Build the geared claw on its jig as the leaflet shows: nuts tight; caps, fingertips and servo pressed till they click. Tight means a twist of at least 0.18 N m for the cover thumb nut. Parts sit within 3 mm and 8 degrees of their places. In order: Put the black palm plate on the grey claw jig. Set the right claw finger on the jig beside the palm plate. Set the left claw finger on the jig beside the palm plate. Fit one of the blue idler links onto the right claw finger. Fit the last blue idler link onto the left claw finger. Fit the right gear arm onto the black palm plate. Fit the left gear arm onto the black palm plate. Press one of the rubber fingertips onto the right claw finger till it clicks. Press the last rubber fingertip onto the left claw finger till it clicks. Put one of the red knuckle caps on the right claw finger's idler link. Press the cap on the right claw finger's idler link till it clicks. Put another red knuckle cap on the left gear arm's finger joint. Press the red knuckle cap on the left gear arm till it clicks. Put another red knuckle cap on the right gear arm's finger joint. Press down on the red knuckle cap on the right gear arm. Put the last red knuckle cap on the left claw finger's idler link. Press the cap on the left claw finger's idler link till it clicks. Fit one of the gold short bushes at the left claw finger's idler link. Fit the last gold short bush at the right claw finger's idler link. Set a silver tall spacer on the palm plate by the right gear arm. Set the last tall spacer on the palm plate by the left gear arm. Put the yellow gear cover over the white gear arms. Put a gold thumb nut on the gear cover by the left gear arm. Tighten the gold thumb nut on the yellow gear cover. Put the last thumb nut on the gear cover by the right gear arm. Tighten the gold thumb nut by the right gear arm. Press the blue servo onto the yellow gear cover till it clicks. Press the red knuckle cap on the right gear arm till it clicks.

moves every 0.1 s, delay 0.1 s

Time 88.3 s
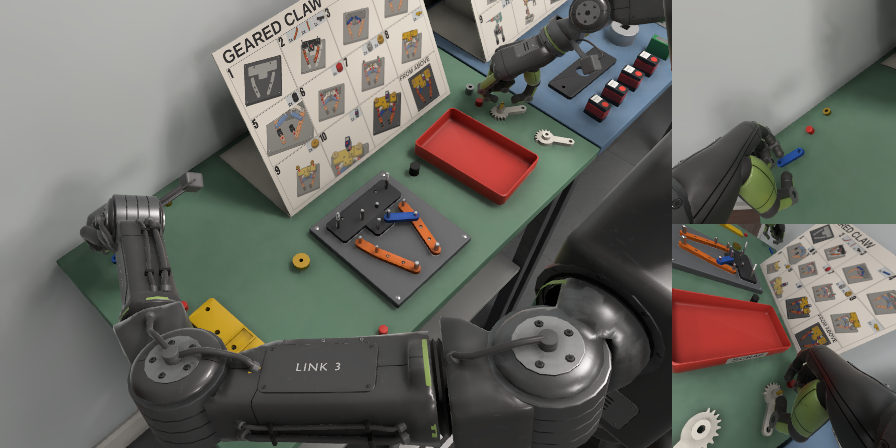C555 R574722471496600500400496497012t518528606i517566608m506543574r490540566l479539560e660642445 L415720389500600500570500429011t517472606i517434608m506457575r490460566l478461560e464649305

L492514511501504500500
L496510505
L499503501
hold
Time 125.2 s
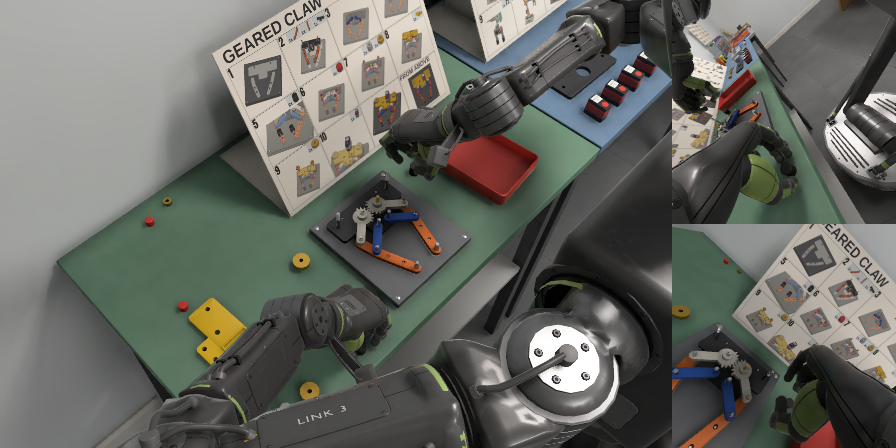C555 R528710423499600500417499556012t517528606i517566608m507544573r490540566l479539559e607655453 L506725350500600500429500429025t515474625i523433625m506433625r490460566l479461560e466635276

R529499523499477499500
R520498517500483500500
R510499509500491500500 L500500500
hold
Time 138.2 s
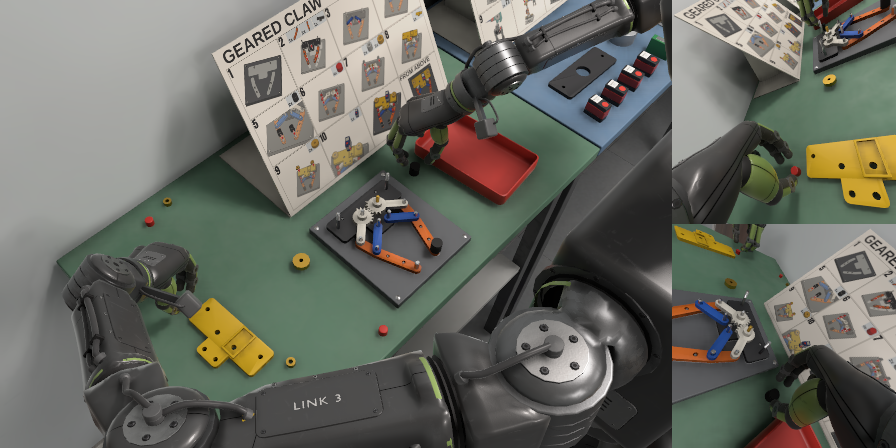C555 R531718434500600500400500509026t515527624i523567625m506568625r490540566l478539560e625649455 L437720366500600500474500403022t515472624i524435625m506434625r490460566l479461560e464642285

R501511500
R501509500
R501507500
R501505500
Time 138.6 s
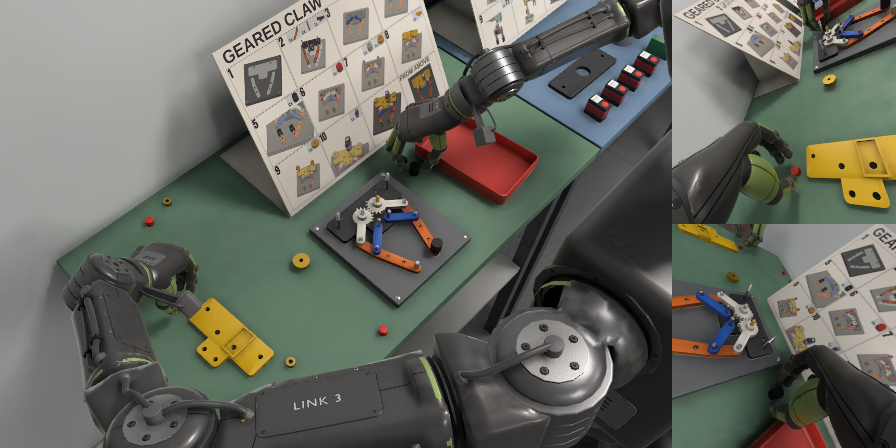C555 R531723435500600501400500508026t515527624i523567625m506568625r490540566l478539560e624651455 L437720366500600500474500403022t515472624i524435625m506434625r490460566l479461560e464642285

hold
R501500499
hold
hold
Rt500505500i500495500m500495500
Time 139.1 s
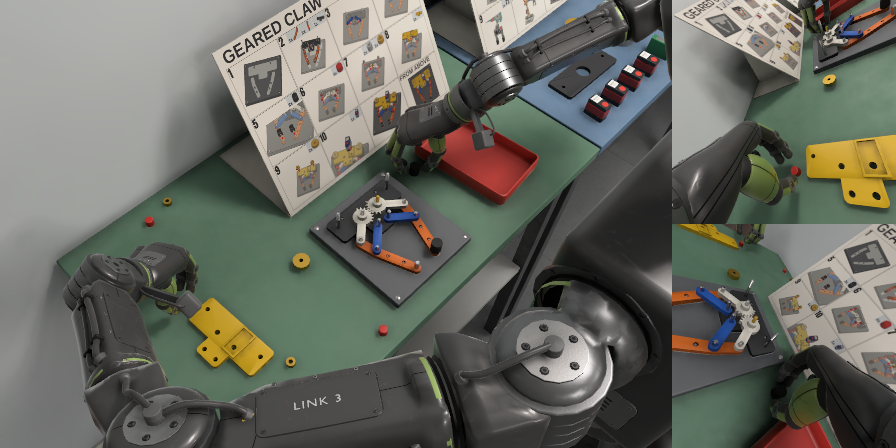C555 R531724435500600501400500508026t515527624i523567625m506568625r490540566l478539560e624652455 L437720366500600500474500403022t515472624i524435625m506434625r490460566l479461560e464642285

hold
Rt500505500i500495500m500494500
Rt500505500i500495500m500494500
Rt500504500i500495500m500494500
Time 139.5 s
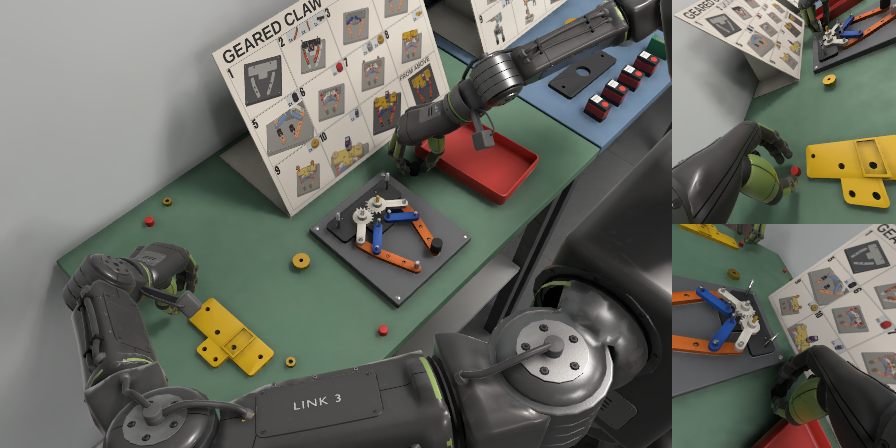C555 R531724435500600501400500508014t515532625i524561626m506561626r490540566l478539560e624652455 L437720366500600500474500403022t515472624i524435625m506434625r490460566l479461560e464642285

Rt499500500i500494500m500494500
Rt500505499i500498499m500498499r500500499
Rt501512496i499496498m500497497r500500497l500500498
Rt502520493i499495497m499495496l501500497
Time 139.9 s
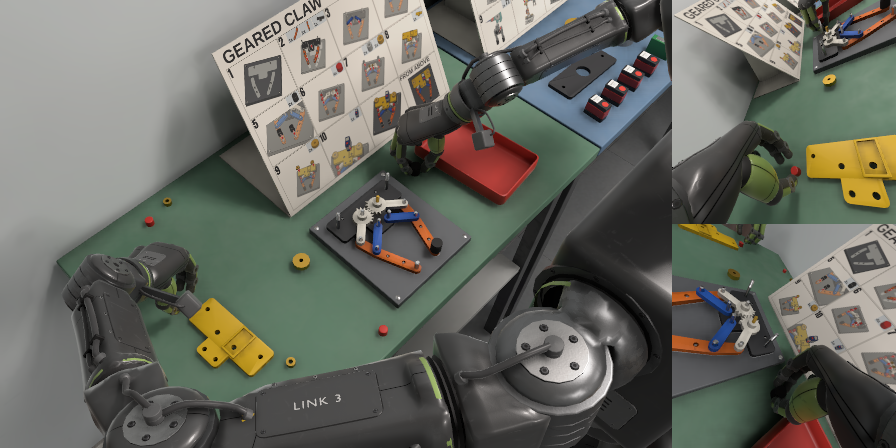C555 R531724435500600501400500508011t515533625i524559625m507558625r490540565l478539559e624652455 L437720366500600500474500403022t515472624i524435625m506434625r490460566l479461560e464642285

Ri498493497m499493496r500500497
Ri498491497m499492497r500500497l501501497
Rt501515495r500500497
Rr500500497l500500498
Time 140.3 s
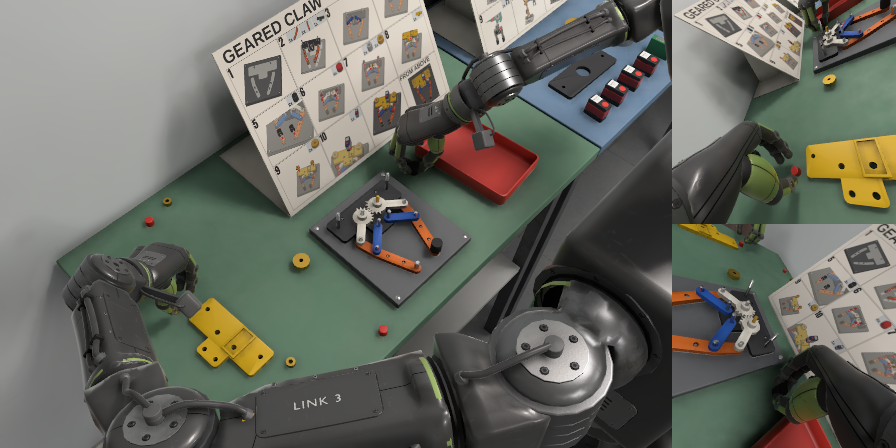C555 R531724435500600501400500508008t516536624i524559625m506558625r490540562l479540556e624652455 L437720366500600500474500403022t515472624i524435625m506434625r490460566l479461560e464642285

Rr500500497l500500498
hold
R501497500t500515495r500501497l500501498
R501487499
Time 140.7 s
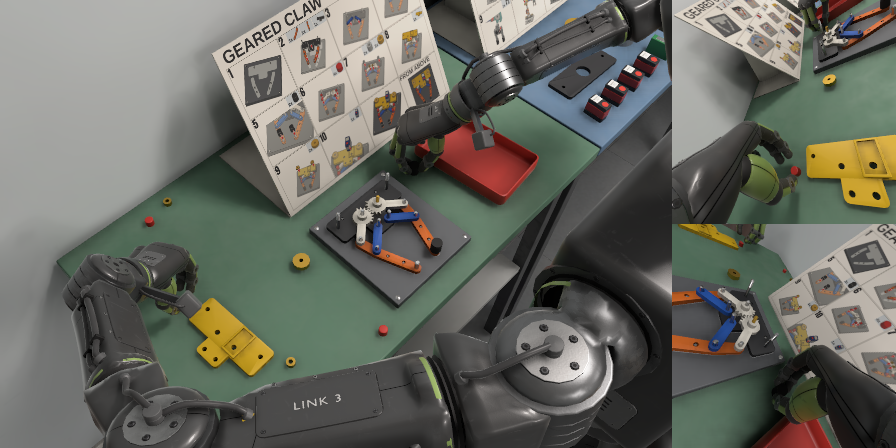C555 R531724435500600501400500508008t516535624i523559625m505558625r490540559l479540553e624652455 L437720366500600500474500403022t515472624i524435625m506434625r490460566l479461560e464642285

R501475497500499500500
R500470490500493501500r500501499l500501498
R500472481499486501500
R500480468499478501500e492483503
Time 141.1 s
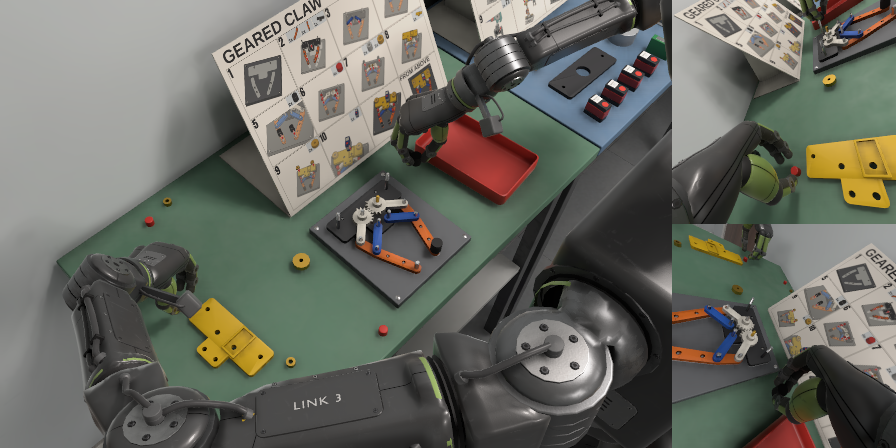C555 R531714432499600500400499501008t515535624i523559625m505558625r490541557l478542551e625648455 L437720366500600500474500403022t515472624i524435625m506434625r490460566l479461560e464642285

R499489457500471502500r499502499
R499495451499467502500
R500498450498467502500
R499498450498467502500
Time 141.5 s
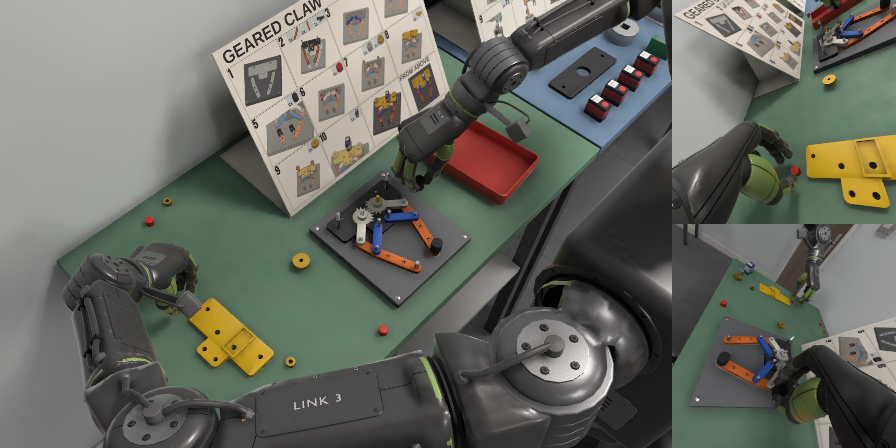C555 R530710410497600498412496452008t515535624i523559625m505558625r490543556l478542550e617642456 L437720366500600500474500403022t515472624i524435625m506434625r490460566l479461560e464641285

R499499450498467502500 L502498500
R499500451498467502500
R500502455498469502500
R500505465498476501500
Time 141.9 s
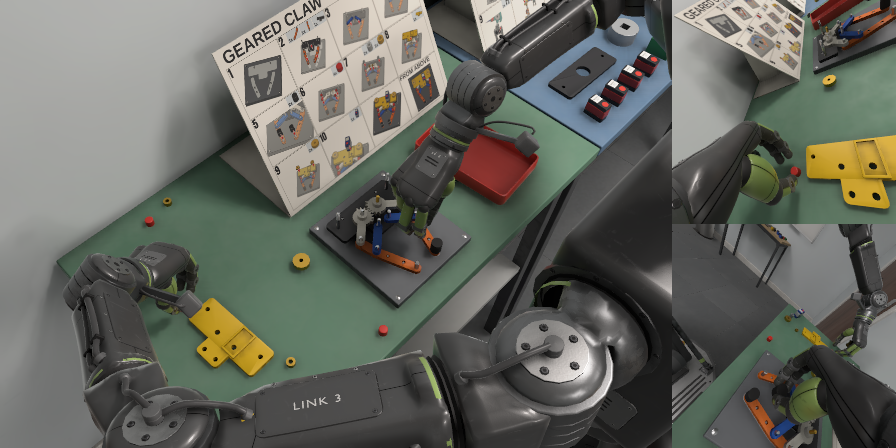C555 R529711388496600494445493417008t515535624i523559625m505558625r490543556l478542550e602646454 L438720366500600500474500403022t515472624i524435625m506434625r490460566l479461560e464641285

R500507477499484501500
R501505488499492501500
hold
R501500500500500500500
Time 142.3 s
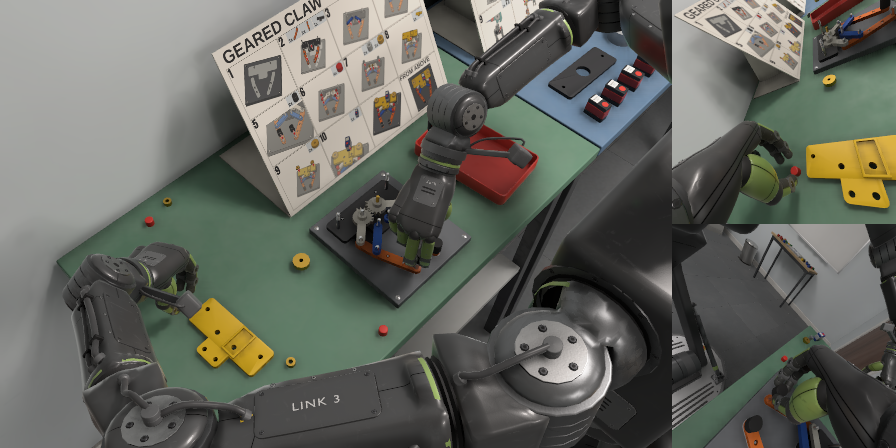C555 R529713382497600492459492409008t515535624i523559625m505558625r490543556l478542550e596649452 L438720366500600500474500403022t515472624i524435625m506434625r490460566l479461560e464641285

R501499501
R501499501
R500501502
R499504504
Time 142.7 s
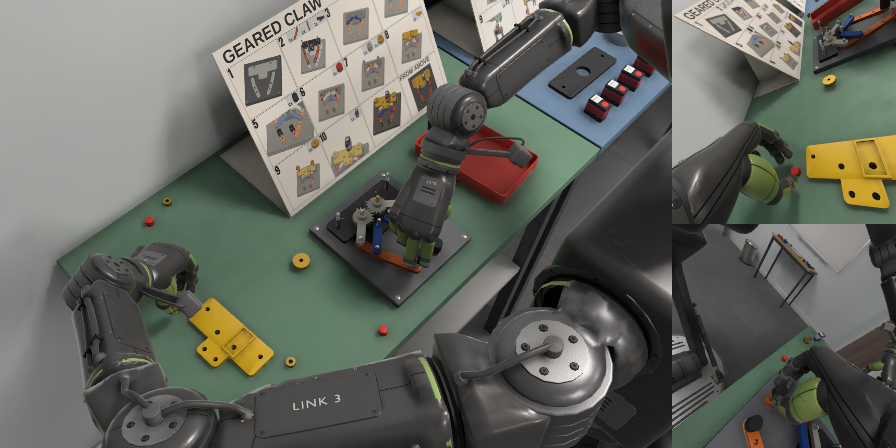C555 R529713382497600493459492409008t515535624i523559625m505558625r490543556l478542550e596649452 L438720366500600500474500403022t515472624i524435625m506434625r490460566l479461560e464641285

R499504503t499515495
R500503501e497499499
R501502500
R502502500
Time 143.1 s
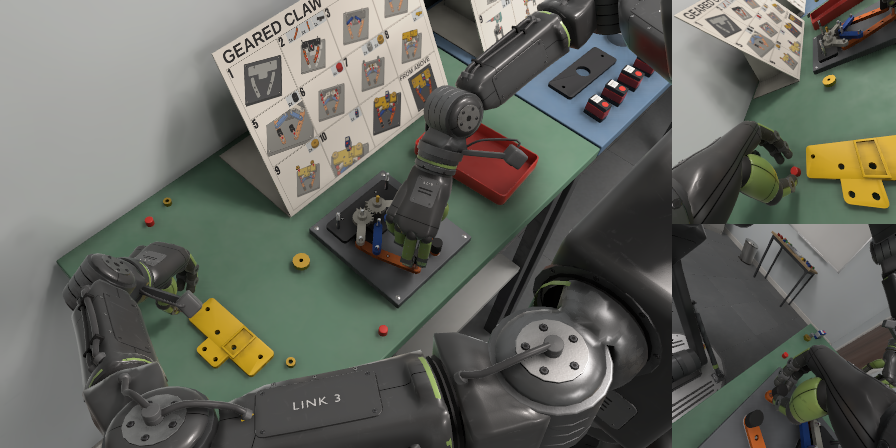C555 R528715383497600493459492409008t514535624i523559625m505558625r490543556l478542550e596649452 L438720366500600500474500403022t515472624i524435625m506434625r490460566l479461560e464641285

R502502500
R501502500
hold
hold
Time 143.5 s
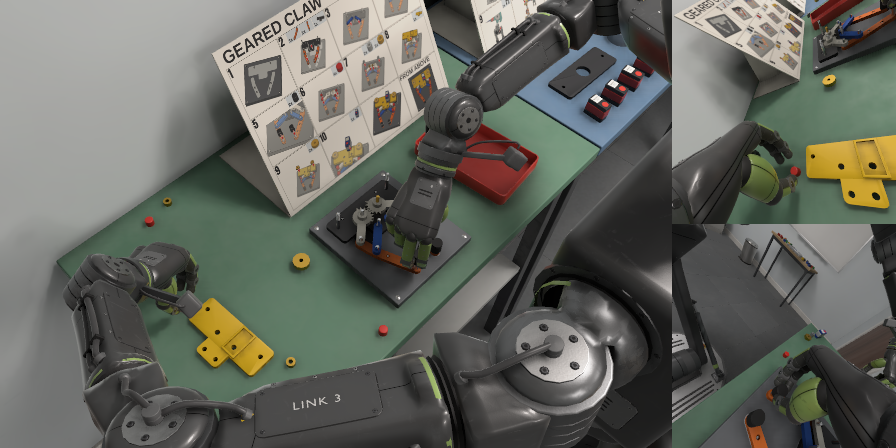C555 R528716383497600493459492409008t514535624i523558625m505558625r490543556l478542550e596650452 L438720366500600500474500403022t515472624i524435625m506434625r490460566l479461560e464641285

R502504499
R502508498501500501500
R502509499
R502510499
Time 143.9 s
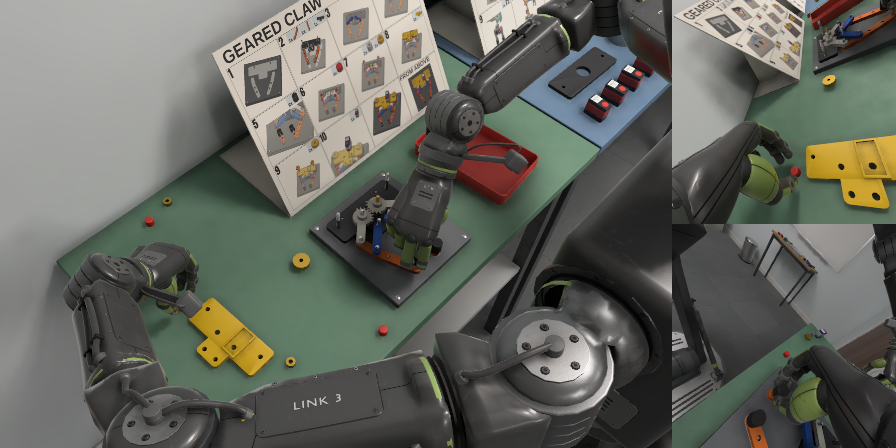C555 R528718383496600493459492409008t513535624i523558625m505558625r490543556l478542550e596651451 L438720366500600500474500403022t515472624i524435625m506434625r490460566l479461560e464641285

R502507499
R502506500
R502506500t503515495
R502507500
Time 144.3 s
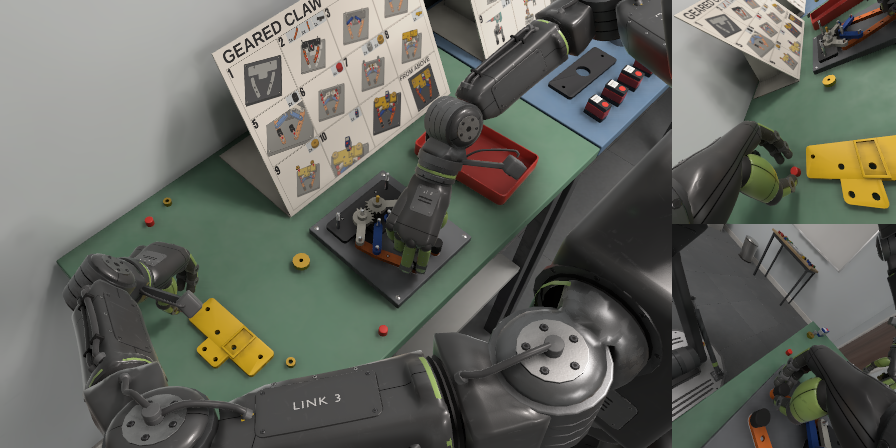C555 R528719383495600493458492409007t513535624i523558625m505558625r490543556l478542550e596652451 L438720366500600500474500403022t515472624i524435625m506434625r490460566l479461560e464641285

hold
hold
hold
hold
R502504500
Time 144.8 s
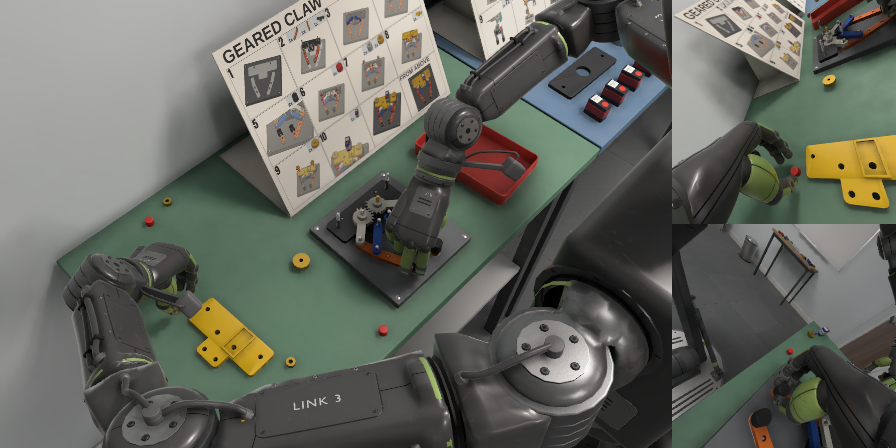C555 R528720383496600493458492409007t514535624i523558625m505558625r490543556l478542550e596653451 L438720366500600500474500403022t515472624i524435625m506434625r490460566l479461560e464641285

R502505500
hold
hold
R502504500
hold
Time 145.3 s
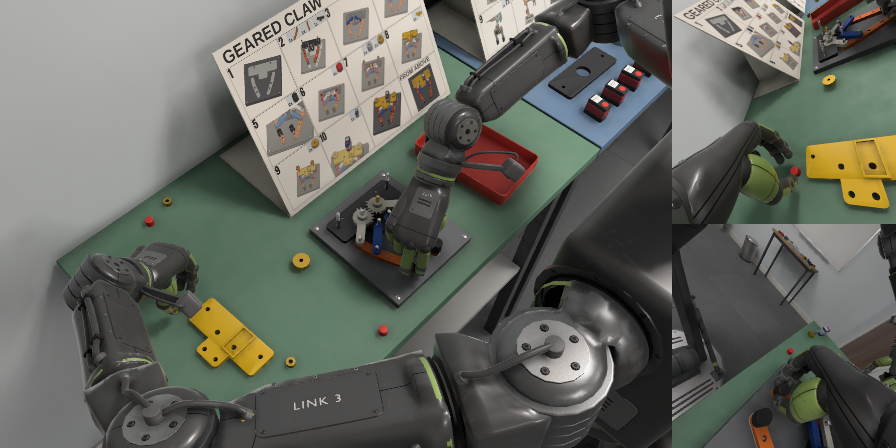C555 R528721383496600493458492409007t514535624i523558625m505558625r490543556l478542550e596653451 L438720366500600500474500403022t515472624i524435625m506434625r490460566l479461560e464641285

hold
R503505500
Rt503515495i498491497m501493497
hold
R502506500
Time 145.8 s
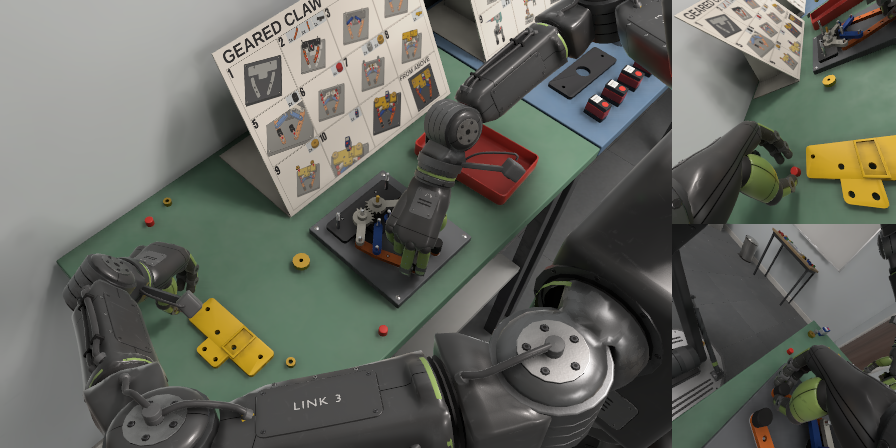C555 R528721383495600493458492409008t514535624i523558625m506558625r490543556l478542550e596653451 L438720366500600500474500403022t515472624i524435625m506434625r490460566l479461560e464641285

R503506500
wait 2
R503503500
R503501500
R503501500
